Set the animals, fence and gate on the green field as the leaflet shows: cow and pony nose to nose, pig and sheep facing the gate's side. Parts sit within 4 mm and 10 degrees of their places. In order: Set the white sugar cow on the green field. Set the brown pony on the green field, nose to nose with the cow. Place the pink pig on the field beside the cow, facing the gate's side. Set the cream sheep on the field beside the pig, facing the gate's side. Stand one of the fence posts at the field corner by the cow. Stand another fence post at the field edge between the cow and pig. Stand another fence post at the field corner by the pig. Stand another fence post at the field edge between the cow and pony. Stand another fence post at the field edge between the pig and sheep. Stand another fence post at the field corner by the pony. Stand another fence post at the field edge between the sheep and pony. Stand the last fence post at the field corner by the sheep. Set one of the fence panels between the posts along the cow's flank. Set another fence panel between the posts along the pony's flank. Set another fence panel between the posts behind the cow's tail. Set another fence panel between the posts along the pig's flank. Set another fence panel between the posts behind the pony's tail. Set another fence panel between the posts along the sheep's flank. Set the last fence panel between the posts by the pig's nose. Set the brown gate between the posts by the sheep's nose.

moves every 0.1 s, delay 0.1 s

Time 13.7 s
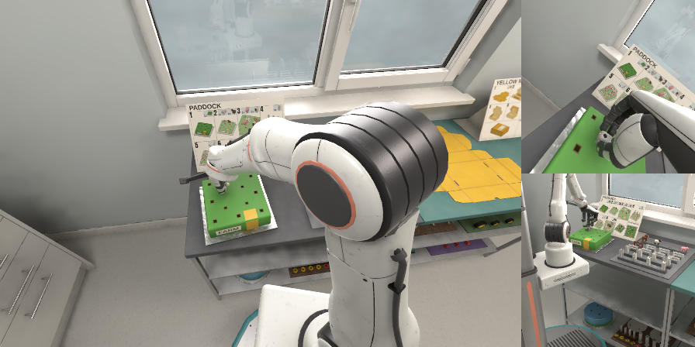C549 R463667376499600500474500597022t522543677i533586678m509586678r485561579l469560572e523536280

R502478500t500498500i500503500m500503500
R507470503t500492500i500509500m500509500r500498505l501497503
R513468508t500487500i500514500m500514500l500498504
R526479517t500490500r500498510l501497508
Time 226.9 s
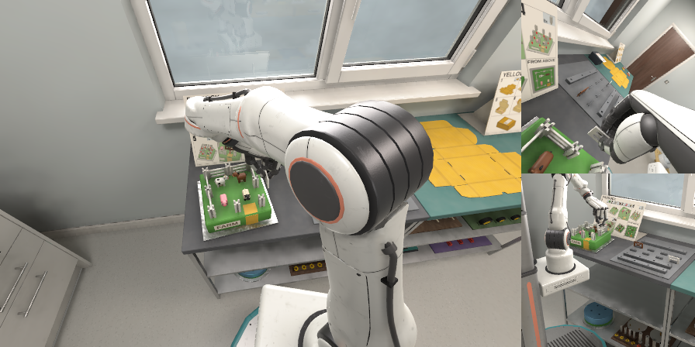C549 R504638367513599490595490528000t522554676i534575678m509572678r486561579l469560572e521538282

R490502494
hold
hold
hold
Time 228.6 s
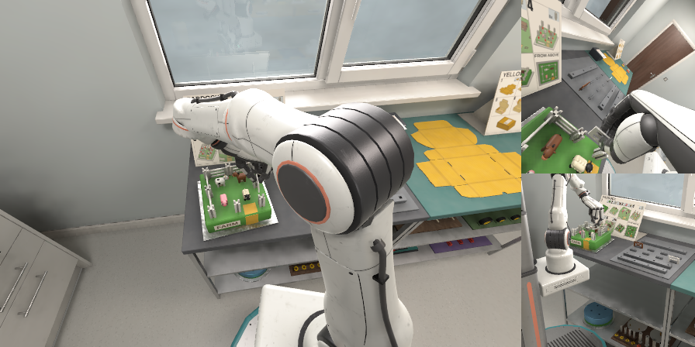C549 R498639365512599488596492528000t522553676i534575677m509572677r486561579l469560572e520538282

R503506500499493501500
R501507500500498501500
R501506501
R501504502
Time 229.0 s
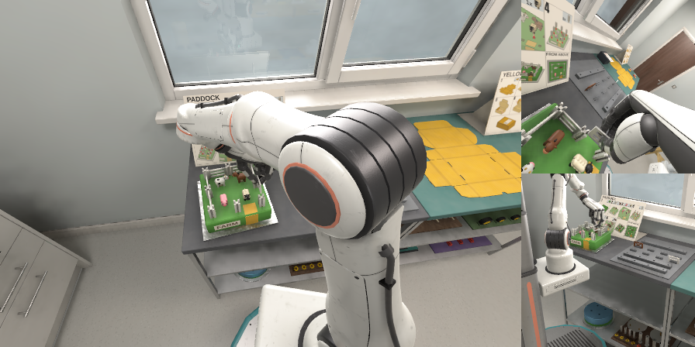C549 R499642365512599488593493537000t522553676i534575677m509572677r486561579l469560572e520538282

R501503501
R501504500501500500500
R501506498503500501500
R501508496505500502500
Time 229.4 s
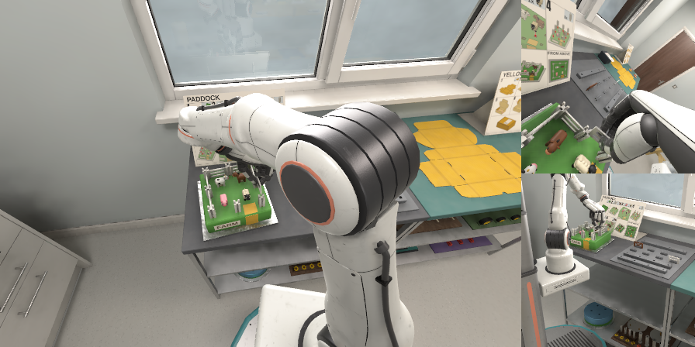C549 R499645366512599489593493537000t522553676i534575677m509572677r486561579l469560572e520538282

R502510494508500502500
R502514493509500502500
R502515495507500502500
R502515497
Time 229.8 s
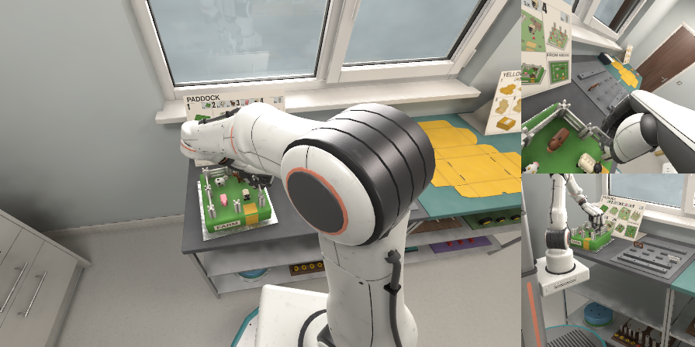C549 R499650365509600499593492536000t521553676i534575677m509572677r486561579l469560572e521537279

R501511499
R500506499
R500502499
hold
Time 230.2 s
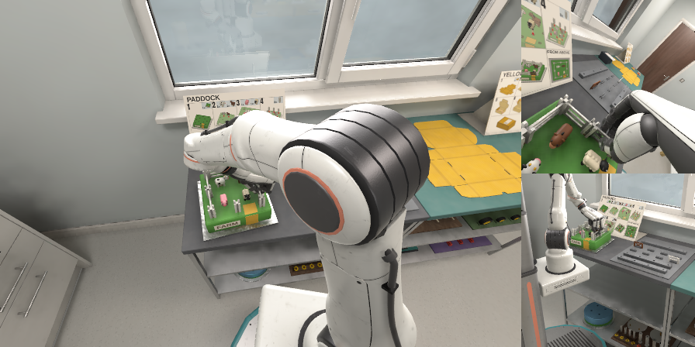C549 R499655364509600501593492536000t521553676i534575677m509572677r486561579l469560572e520537280

hold
R501499500
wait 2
Rt499506498m500496498
R501498499t500502500i500499500m500499500
R501497499t500499500i500501500m500501500
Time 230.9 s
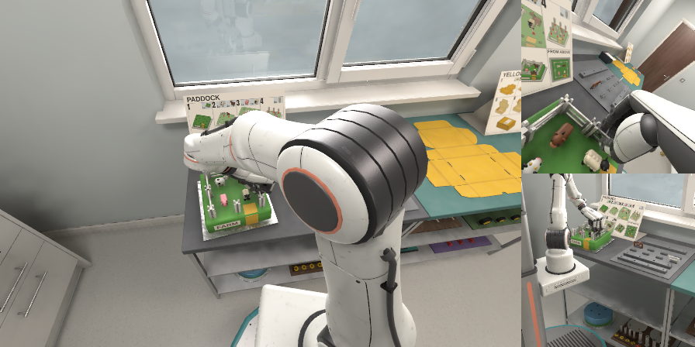C549 R499655364509600501593492536000t521553676i534575677m509572677r486561579l469560572e520537280

R501495499t500499500i500502500m500501500
R501488499t500498500i500502500m500502500
R502479500t500498500i500503500m500503500
R509470502501499500500t500497500i500503500m500503500
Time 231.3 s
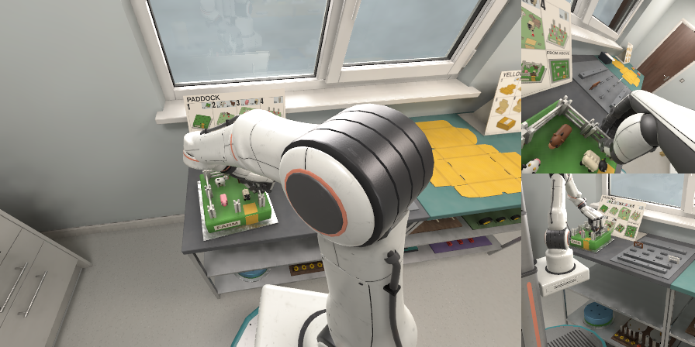C549 R499652364508600501593492536003t521551676i534577678m509574678r486561579l469560572e522536278

R519468505500498500500
R533479509500496500500i500504500m500507500r500499502l500499502
R543494513500493500500t500501500r500497509l501497507
R548503515500490501500r500498507l501498505
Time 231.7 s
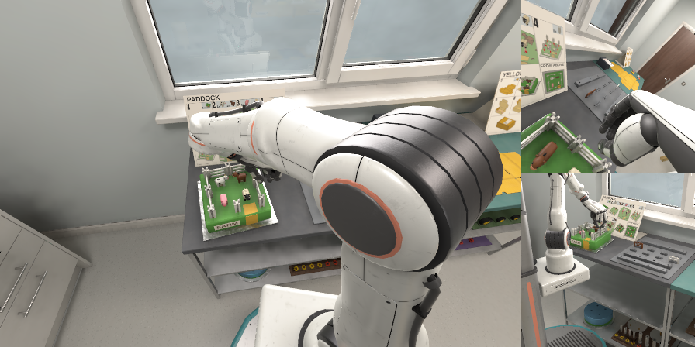C549 R510641368508600502591492540010t521549676i534581677m509580678r486560581l468559573e530532272

R549507515500487501500m500502500r500499504l501498508
R549508514501485500500i500501500r500498505l501499506
R548507514501484500500l501499505
R547507513501484500500r500498504
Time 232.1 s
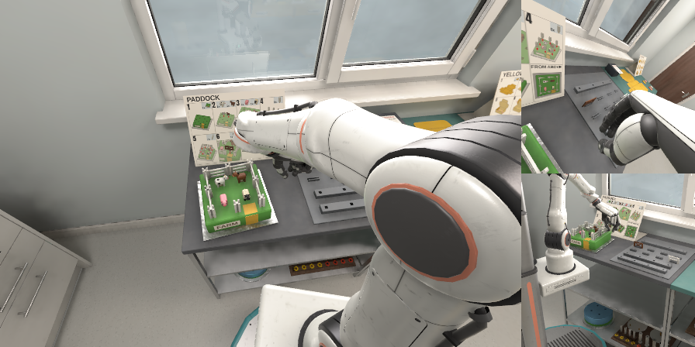C549 R531644375505600502581495558012t521550676i534583677m509583678r486557589l469556582e538530266

R547508513501484500500r500500503l501499502
R547508514501484500500
R547507514501484500500r500501502l500500501
R547507514501484500500
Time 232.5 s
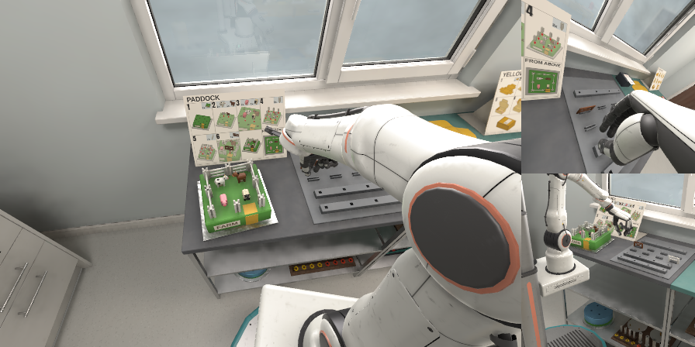C549 R551648381504600502564497577012t521550676i534583678m509583678r486556593l470555585e542530265

R546507513501484500500
R538506511502487500500
R531504509502490500500
R527503508501492500500
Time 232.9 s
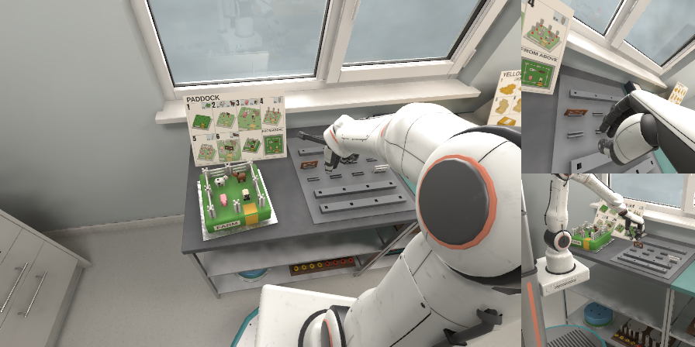C549 R568652387502600502545497589012t521550676i534583678m509583678r486557594l470556585e546531269

R525503507501492500500
R523502506501493500500
R521501506501494500500
R520502505500494499500
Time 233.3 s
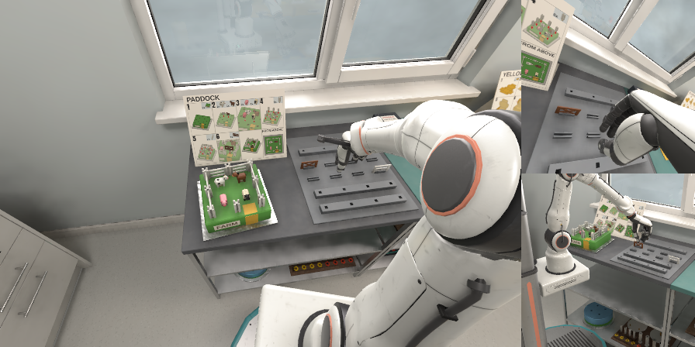C549 R577653390501600502535498594012t521550676i534583678m509583678r486557594l470556585e548532273

R521503505500494499500
R521503505500493500500
R522503505500493500500
R522503506500492500500
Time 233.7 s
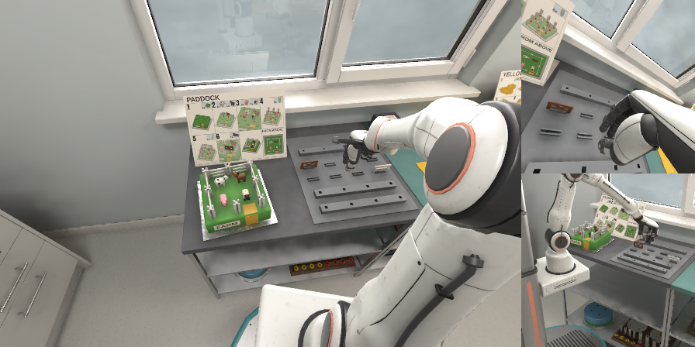C549 R587655393501600501524499597012t521550676i534583678m509583678r486557594l470556585e554534279

R522503506500492500500
R525503508501491500500
R534505511500488500500
R544507513499486500500
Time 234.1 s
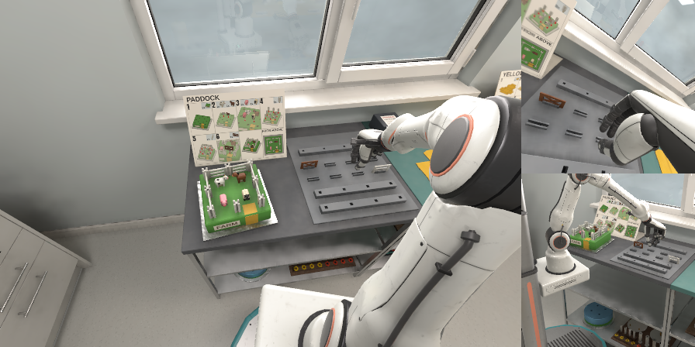C549 R596656396500600501513499599012t521550676i534583678m509583678r486557594l470556585e558536284

R548508514500485500500
R547508514500487500500
R546508514500491500500
R541509512501494500500
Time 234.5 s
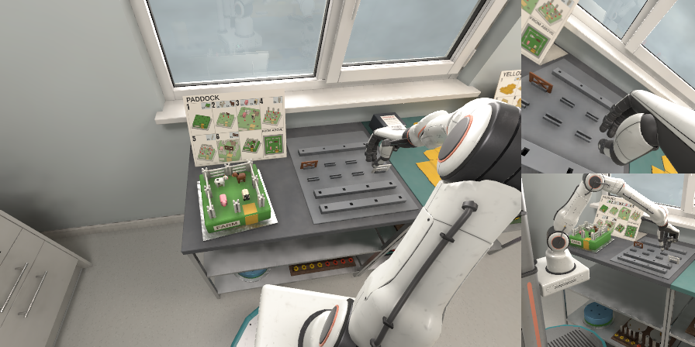C549 R618660403500600499489501599012t521550676i534583678m509583678r486557594l470556585e576549298

R530509508501497500500
R519508505
R508504502
hold
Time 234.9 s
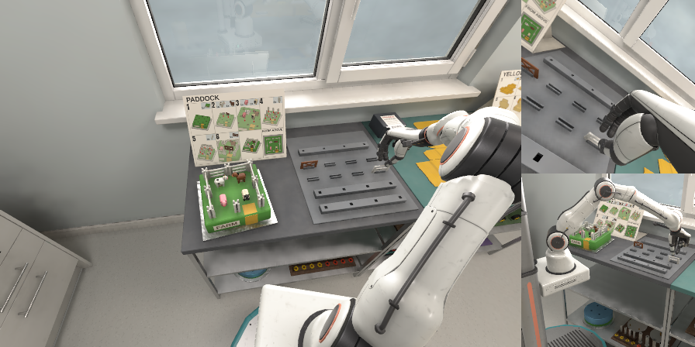C549 R630664407499600499485501599012t521550676i534583678m509583678r486557594l470556585e582556302

hold
hold
hold
hold
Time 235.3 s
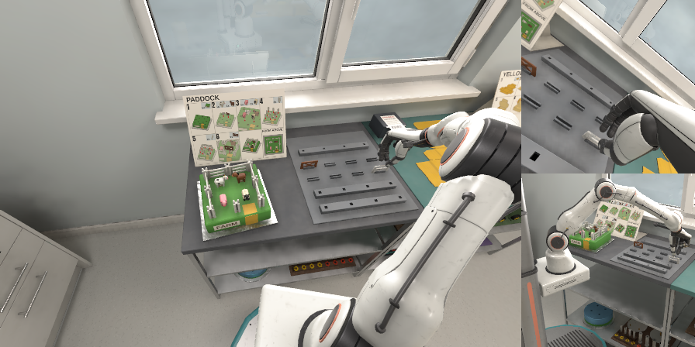C549 R630664407500600500485500599012t521550676i534583678m509583678r486557594l470556585e582556302

R498499500
hold
R498498499
hold
R499499499
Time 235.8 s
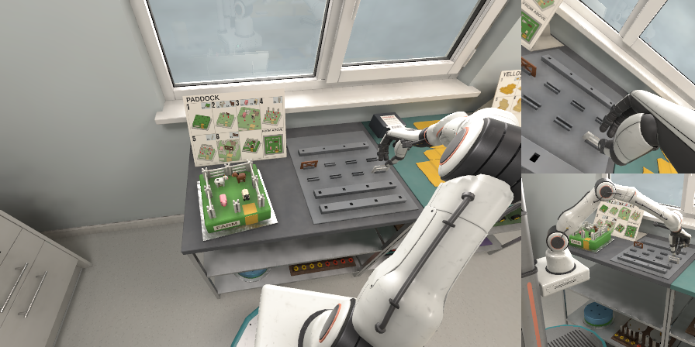C549 R630664407500600500485500599012t521550676i534583678m509583678r486557594l470556585e582556302

Rt500497500i500502500m500503500
Rt500492500i500508500m500508500
Rt500490501i500510501m500510501
hold
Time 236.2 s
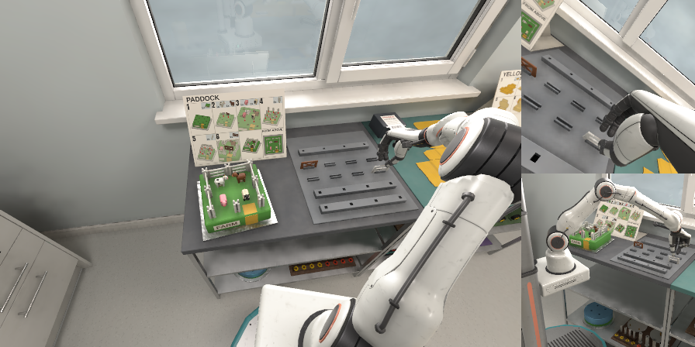C549 R630664407500600500485500599022t521545676i534588677m509588678r486557594l470556585e582556302

hold
Ri500501500m500501500
hold
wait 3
R500506500t500506500i500495500m500495500
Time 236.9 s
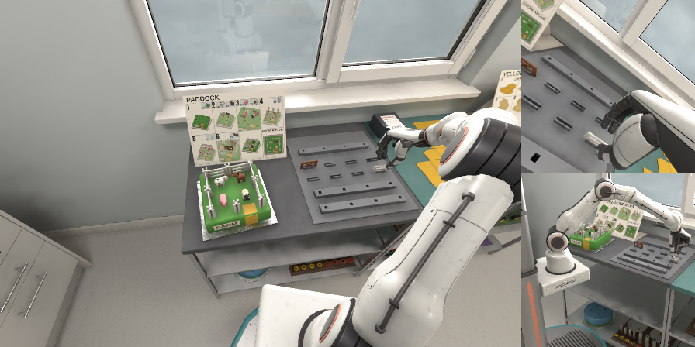C549 R630664407500600500485500599033t521539677i534593678m509594678r486557594l470556585e582556302

R500513500500499500500t500507500i500494500m500494500
R500516500i500494500m500494500
R500514499t500506500i500494500m500494500
R500508499t500505500i500494500m500494500
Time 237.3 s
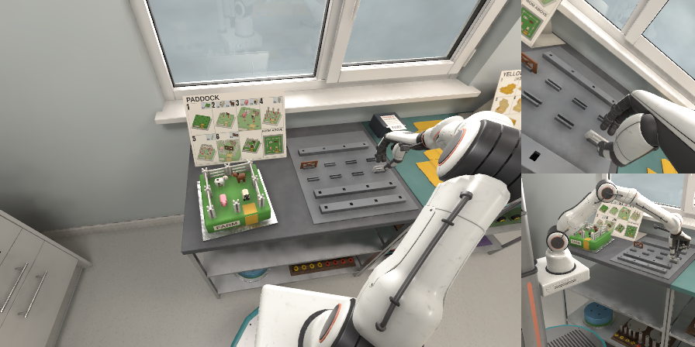C549 R630669407500600500484500599021t521546677i534588678m509588678r486557594l470556585e583558303

Rt500505500i500494500m500494500
Rt500506500i500494500m500494500
Rt500506500i500494500m500494500
Rt500506499i500493499m500494499
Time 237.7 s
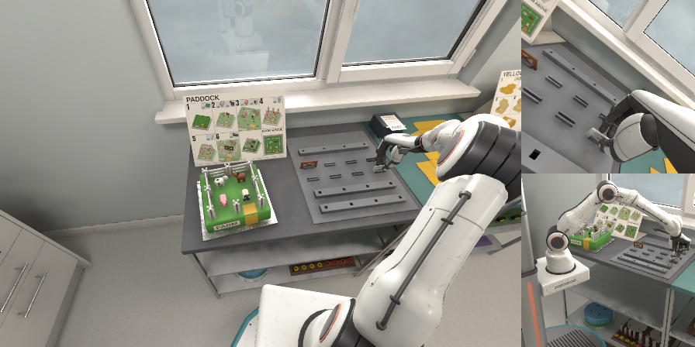C549 R630671407500600500484500599006t521553677i534580679m509580679r486557594l470556585e584559304

R499499499t500506499i500494499m500495499
Rt500504498i499498499m500498499
Rt501508497i498498499m499497498r500501497l501500497
R499498499t501512496i498496498m499496497r500500496l501501496
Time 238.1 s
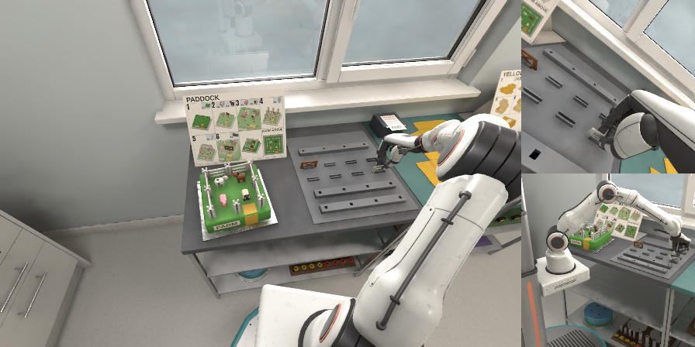C549 R630671407500600500484500599001t521554677i534576678m509577678r486557594l470556585e584559304

R500491499r500500496
R498483499t501510497r500500496l501501496
R492474497i499495498m500495498r500500496
R483471493r500501496l501501497
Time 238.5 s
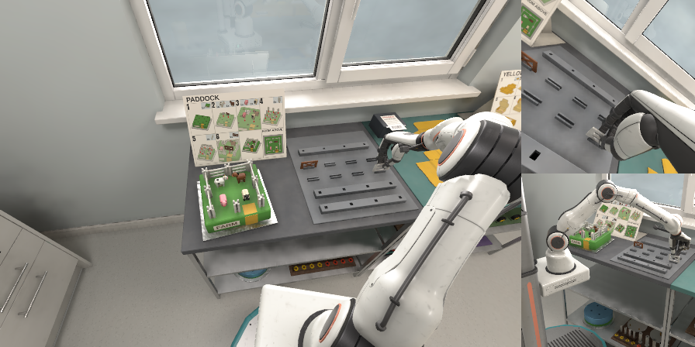C549 R629667407500600500485500599000t521556676i533577678m509577678r486557588l470557580e581556302

R470475488500500499500r500501496l500501497
R458483483
R453488481500499500500r499501496l500501497
R453489481500499500500
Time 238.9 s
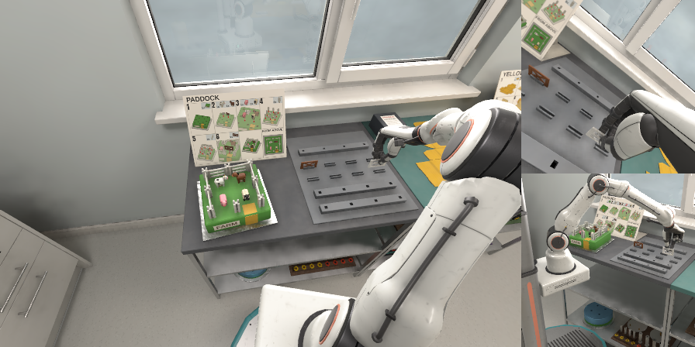C549 R615657402501600501485499599000t521556676i533577678m509577678r486558584l470558576e571544293

R451490481500499499500r499501497l500501497
R451490481500498499500
R452490481500498500500r500502498
R452490481501499500500
